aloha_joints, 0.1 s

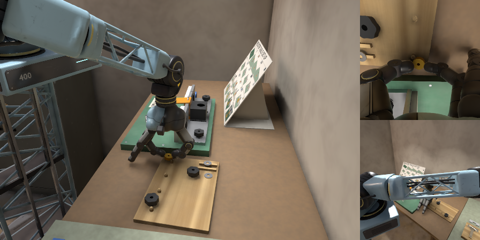R joints 39 79 66 129 -97 64 -111, 515 135 26, 0 0 -100, -94 -35 0, 19, tips 0 -24 158, 30 107 170, 0 18 160, -30 109 169. Torso joints 588. Base. Camera 943 -490 518, -47 77 -44, 86 52 -1
[0.676, 1.374, 1.150, 2.258, -1.690, 1.123, -1.932, 0.12, 0.000, -0.024, 0.158, 0.030, 0.107, 0.170, 0.000, 0.018, 0.160, -0.030, 0.109, 0.169, 0.588, 0.000, 0.000, 0.000]

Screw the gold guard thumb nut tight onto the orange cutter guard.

[0.684, 1.353, 1.174, 2.266, -1.659, 1.129, -1.941, 0.03, 0.000, -0.020, 0.156, 0.030, 0.104, 0.173, 0.000, 0.011, 0.157, -0.030, 0.104, 0.172, 0.586, 0.000, 0.000, 0.000]
